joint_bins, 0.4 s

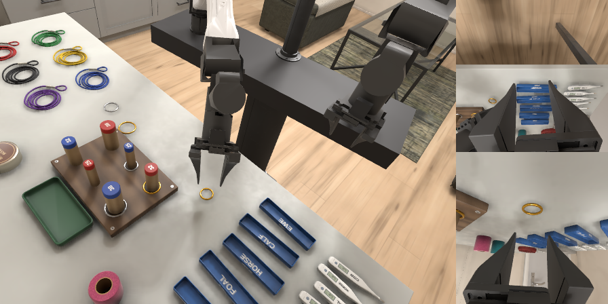R joints 42 56 63 17 96 6, 529 102 53, 58 38 -72, -55 84 0, 46. L joints 2 -6 117 55 89 -1, 316 291 162, 23 -2 -97, 4 100 -1, 48. Camera 853 284 574, -60 -28 -75, -56 81 14

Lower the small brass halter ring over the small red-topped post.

128 128 137 113 129 128 155 128 128 128 128 128 128 162
